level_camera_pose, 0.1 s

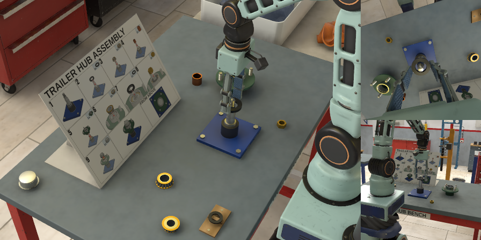R 141 938 1093, -1 100 1, -51 0 -86, 57. Base. Camera 1076, 0 68 73, 100 0 0
R535735523499600501449500414057 B500500500

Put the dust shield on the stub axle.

R535742523499600501449500414047
